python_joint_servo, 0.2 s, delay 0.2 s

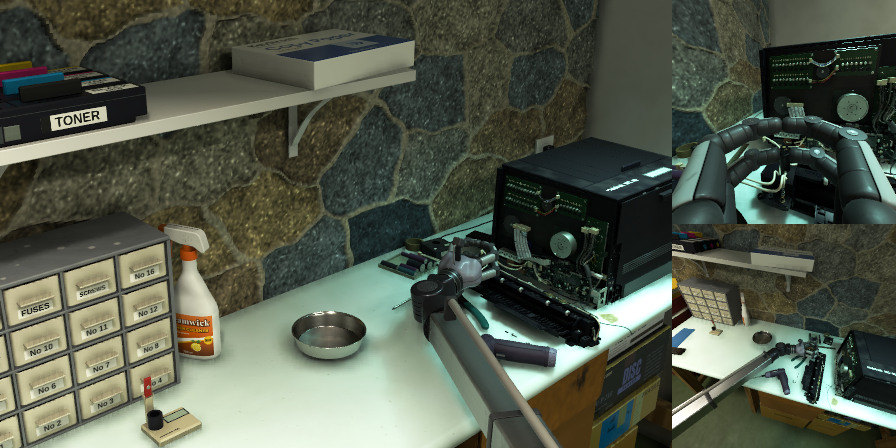R joints 77 293 318 81 46 6, 173 -1267 115, -53 -84 11, -85 53 0, 0, tips 18 -8 130, 18 5 130, -18 12 130, -18 -12 131. Torso joints 557. Camera 428 436 860, 4 -93 -38, -100 -5 1
arm.servo_j([1.336, 0.293, 0.318, 1.411, 0.805, 0.108])
arm.gripper.move(0.000)
arm.move_thumb(0.018, -0.008, 0.130)
arm.move_index(0.018, 0.005, 0.130)
arm.move_middle(-0.018, 0.012, 0.130)
arm.move_ring(-0.018, -0.012, 0.131)
torso.move(0.557)

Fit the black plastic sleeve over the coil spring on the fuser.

arm.servo_j([1.338, 0.293, 0.317, 1.486, 0.806, 0.058])
arm.move_thumb(0.018, -0.007, 0.129)
arm.move_index(0.018, 0.002, 0.128)
arm.move_middle(-0.018, 0.010, 0.129)
arm.move_ring(-0.018, -0.009, 0.129)
torso.move(0.558)
